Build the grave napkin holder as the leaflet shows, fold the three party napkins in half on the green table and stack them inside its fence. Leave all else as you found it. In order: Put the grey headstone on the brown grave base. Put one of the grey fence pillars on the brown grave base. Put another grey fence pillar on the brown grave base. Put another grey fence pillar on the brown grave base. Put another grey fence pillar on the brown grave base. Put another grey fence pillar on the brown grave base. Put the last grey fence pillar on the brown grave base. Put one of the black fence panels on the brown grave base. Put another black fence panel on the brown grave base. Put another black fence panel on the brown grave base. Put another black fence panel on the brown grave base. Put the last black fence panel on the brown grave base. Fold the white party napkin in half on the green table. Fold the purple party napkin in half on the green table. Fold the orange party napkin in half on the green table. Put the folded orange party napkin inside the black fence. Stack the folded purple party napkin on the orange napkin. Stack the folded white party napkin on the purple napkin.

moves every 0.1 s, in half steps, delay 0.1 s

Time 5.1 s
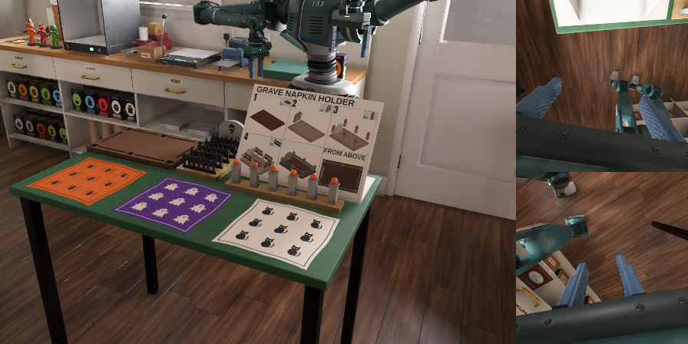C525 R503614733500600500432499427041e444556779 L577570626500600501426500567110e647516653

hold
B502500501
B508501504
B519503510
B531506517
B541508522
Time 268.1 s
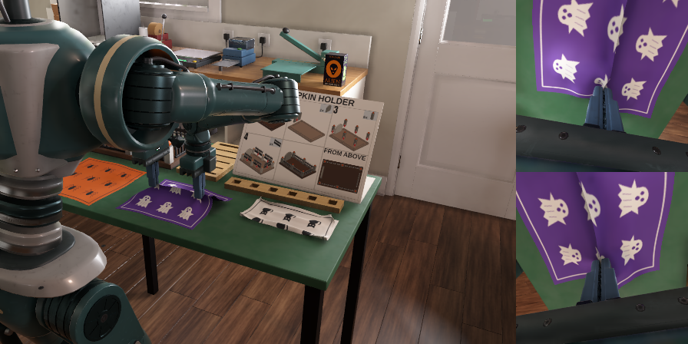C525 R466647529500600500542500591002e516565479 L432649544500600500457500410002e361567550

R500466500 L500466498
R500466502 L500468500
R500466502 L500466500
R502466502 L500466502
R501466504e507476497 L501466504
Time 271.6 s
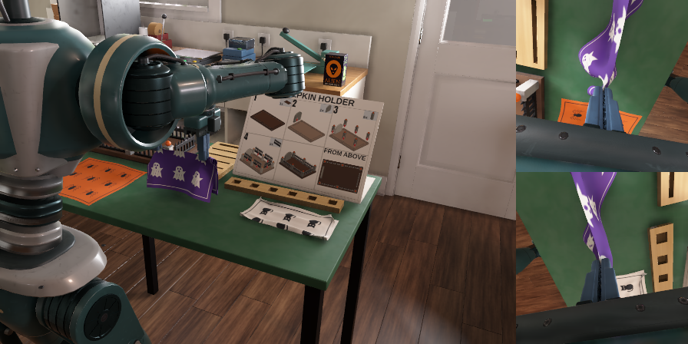C525 R469623535500600500542500591002e517553479 L435625550500600500458500409002e361556552

R511502520 L509500520
R512500524 L510500524
R512500524502502500500 L510500524e512494500
R513504522 L510502524
R511506520 L511502522
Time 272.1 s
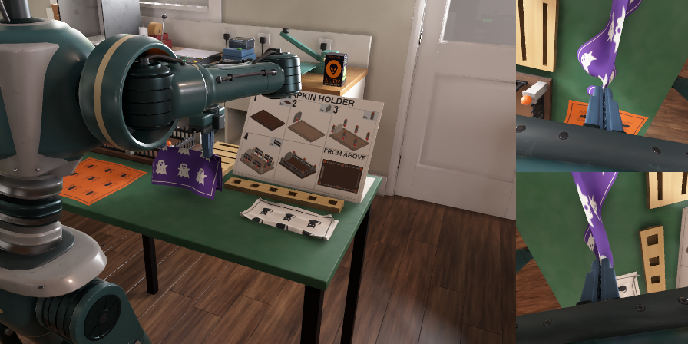C525 R472624541500600500543500590002e515554481 L438625556500600500458500409002e364556552

R505510509502500498500e498496502 L504510511502500498500
R499516496507500497500 L496518497507500497500
R494516487507500497500 L492518487507500497500
R493516483507500497500 L493516483507500497500
R493516481 L493516483
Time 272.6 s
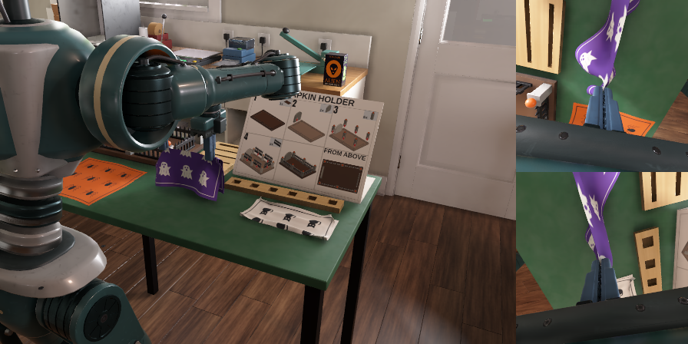C525 R472627541501600504543496590002e516555480 L438629556502600504457504410002e363557552

R491516480505500497500 L491516482504500499500
R491516482505500497500 L491516482507500497500
R491516482505500497500 L491516480
R493516483507500497500 L491516482505500497500
R493518483507500497500 L492516485507498497500
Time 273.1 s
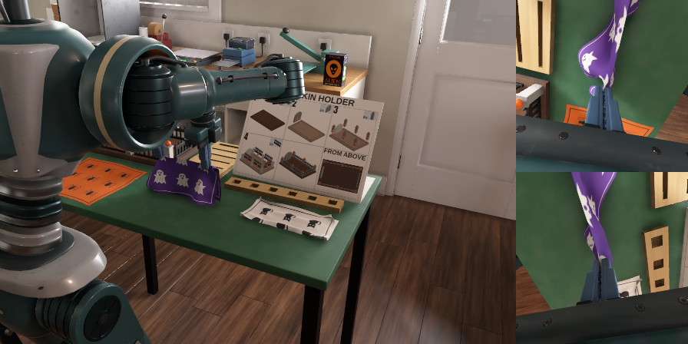C525 R470631536504600509543490590002e518556478 L436633551504600508457509410002e360559552

R493516483507500497500 L492518485509498497500
R493516483507500497500 L493518483509500497500
R491516482509500495500 L491516482509500497500
R491516482509500495500 L490516484509500497500
R491516482509500497500 L492516485509500497500
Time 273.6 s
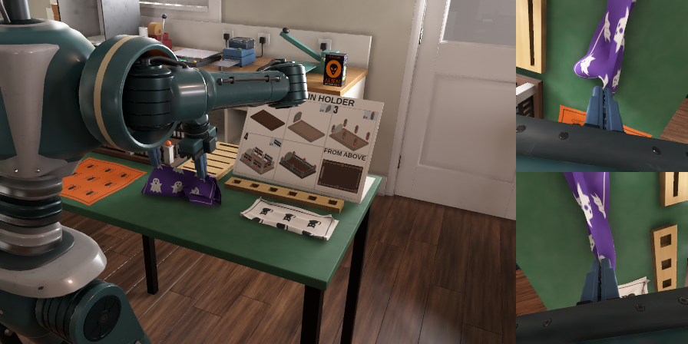C525 R468635532507599515542483589002e519558477 L434637547507599515458516411001e359561551

R493516483507500497500 L493516483509500495500
R493516483507500495500 L493516483507500495500
R492516485507500495500 L491516482507500497500
R492516485509500495500e498504500 L490516484509500497500e500504500
R493516483509500497500 L492516485509500497500
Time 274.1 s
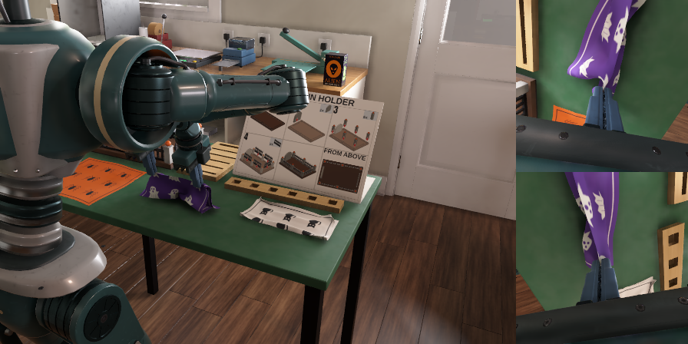C525 R466640527511597523542474587002e519561476 L431642542510597523459525412001e357564551

R494510487 L496512489507500497500
R495508491502500498500 L497508491
hold
hold
hold
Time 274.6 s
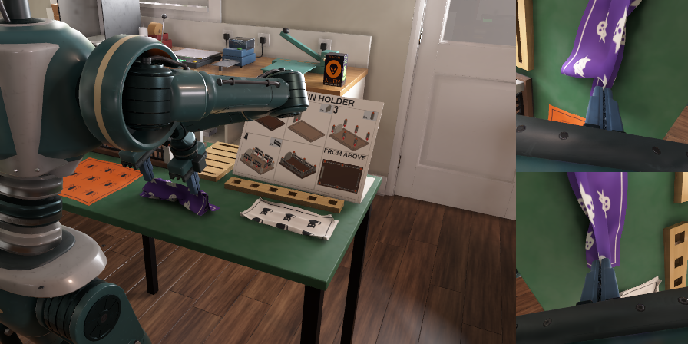C525 R465642525512596527541471586002e519562476 L430644540512596526460529413001e357565551

hold
R500500498502500498500 L498502498502500498500
R499504496 L497504495
R496510489505500497500 L494508489504500499500
R492512485507498497500 L492512485507500497500
R491514480509498497500 L491514482509500495500
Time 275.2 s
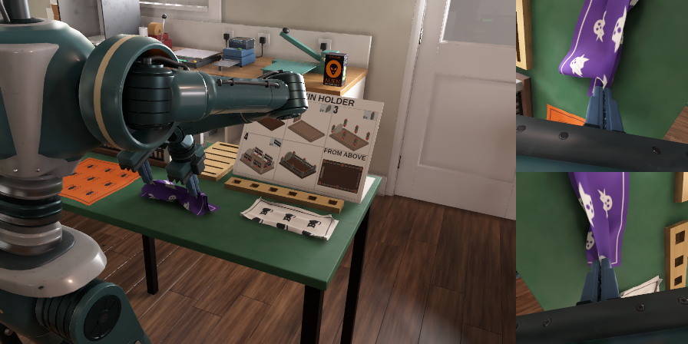C525 R464644523514594530540467585002e519564476 L429646538514595529460533414001e357567550

R491512480509500495500 L491512482509500495500
R491512482507500495500 L491514482509500497500
R493514483507500495500 L493514483509500497500
R493514481509500495500 L491514482509500497500
R491512480509500495500 L491512482509502495500
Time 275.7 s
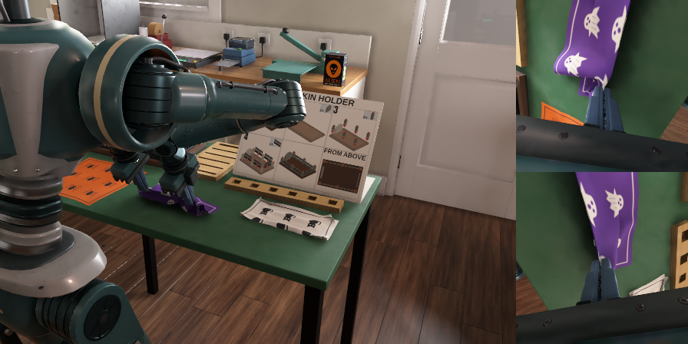C525 R462647518517592536539460583002e518567476 L427649533517592536461540417001e357570549

R491512480507500497500 L491512482
R491512482504500499500 L491512480505500497500
R491512482504500499500 L491512480504500499500
R491512480505500497500 L491514480504500499500
R491512480e491512505 L491512480504500499500
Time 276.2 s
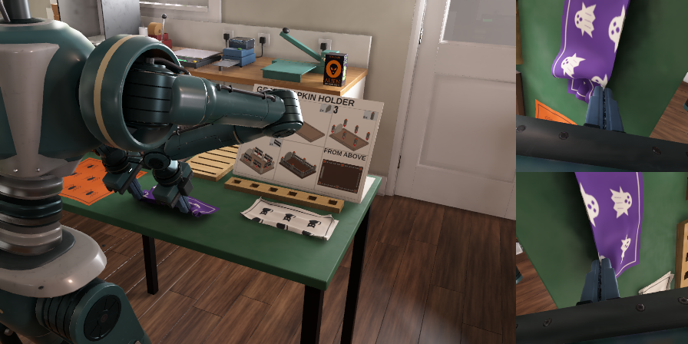C525 R459651513519589542538454580002e516573475 L424653528520589541462546419001e358576548

R491512480502500498500e491510505 L491512480504500499500
R491510480502500498500 L491512480
R491510478502500498500 L489510480502500498500
R489508478 L489508478e507510495
R489506478 L489508478
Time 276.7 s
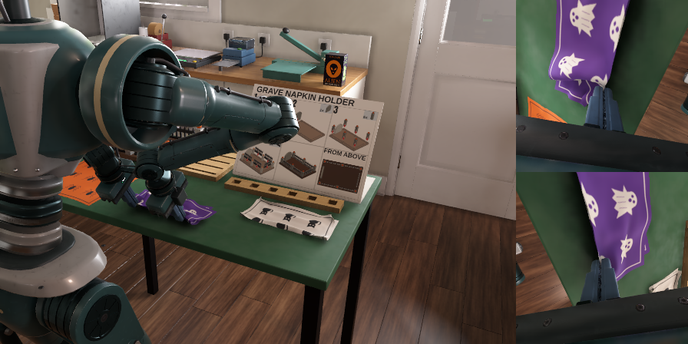C525 R456654507520588543537452579002e514577476 L422655522521588543463548421001e359580546

R493504483 L492506485
R496504489 L494504489
hold
hold
hold
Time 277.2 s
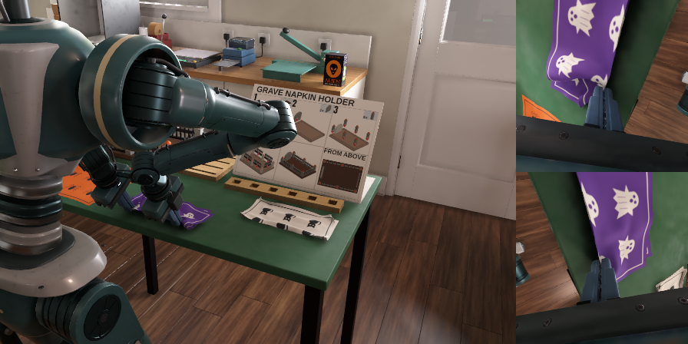C525 R455654504521588543537452580002e513578476 L421656519521588543463548421001e359581546

L500500502500500500519
hold
hold
hold
hold
hold
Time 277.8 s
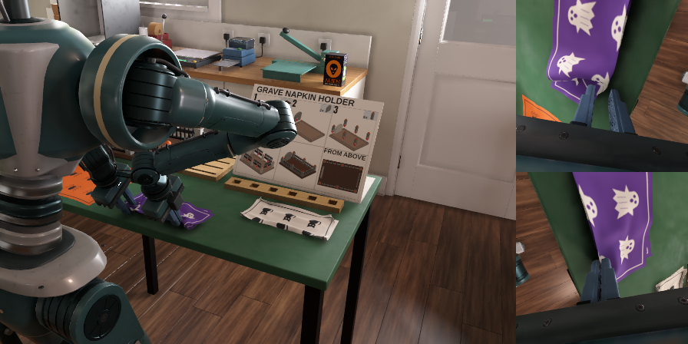C525 R455654505521588543537452580002e513578476 L420656520521588543463548421020e359581546

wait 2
L499494496
L497488493498500502500
L496478489495500503500
L494470487493498505500
L495466491491498505500
L498466498487500506500
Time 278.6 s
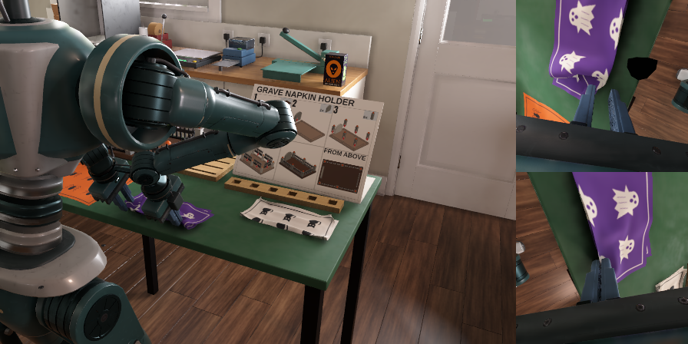C525 R455654505521588543537452580002e513578476 L419651517518590540462544419020e358578547

L501472508480500509500
L501474516476500512500
L503476519474500512500
L505478521474500512500
L506482525476500510500e489466508
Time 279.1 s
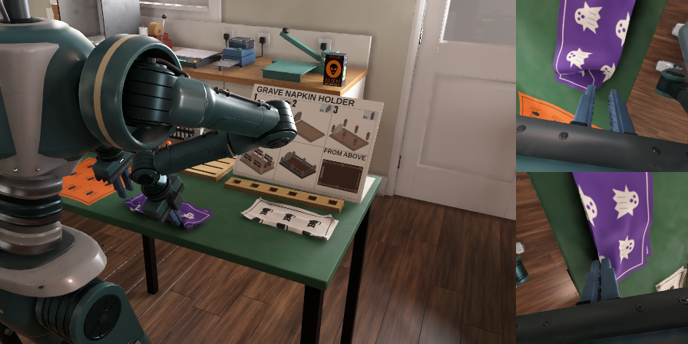C525 R455654505521588543537452580002e513578476 L420644520511597523459526413020e354571549

L506486527478500511500
L507492530480500509500
L507496532483500507500
L506498525487500506500
L506500515491500505500
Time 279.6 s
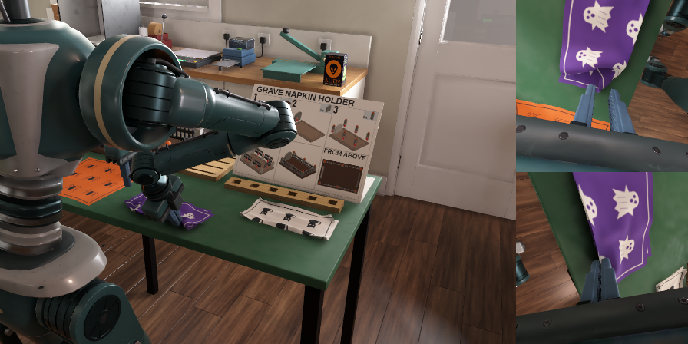C525 R455654505521588543537452580002e513578476 L421641528501600503457503410020e352565551

hold
hold
hold
hold
L500506500500500500480
L498514498
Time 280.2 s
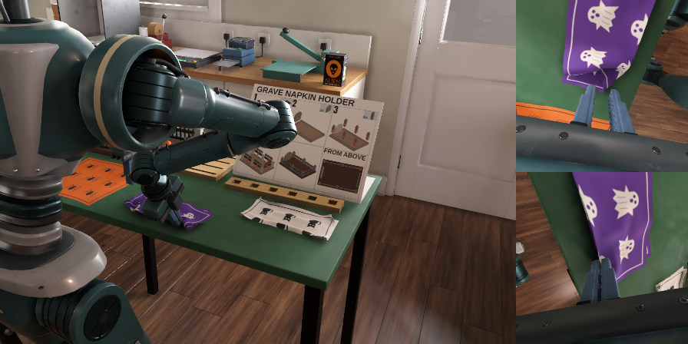C525 R455654505521588543537452580002e513578476 L422641529500600500457500410020e353565551

L499526496
L499536494
L499542494
L499544494
L501542496
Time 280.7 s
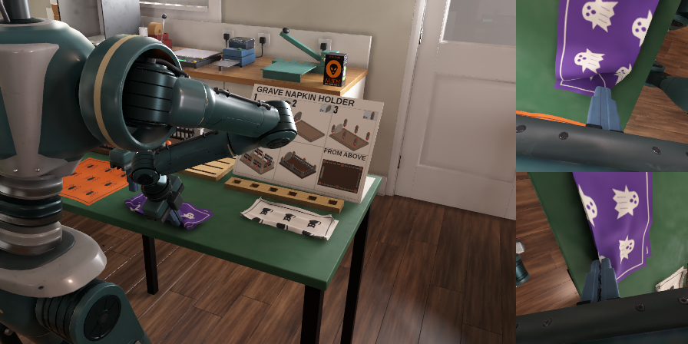C525 R455654504521588543537452580002e513578476 L422650528500600500457500410000e354570549

L502540498502498498500
L502530498
L500520498500500500500
L500512500
L500508500
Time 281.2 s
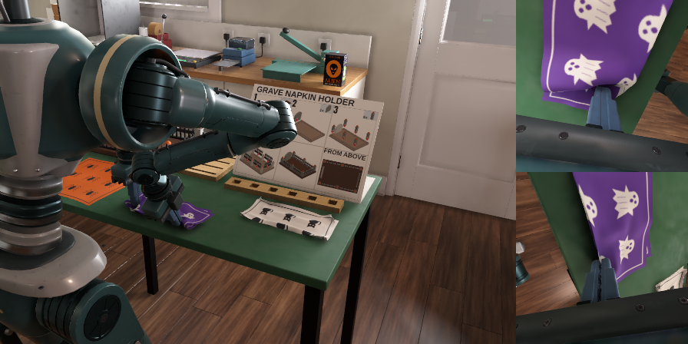C525 R455654504521588543537452580002e513578476 L422657527500600500458500409000e355574548

L500508500
L500506500
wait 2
L498504500
L494504499
L490504496
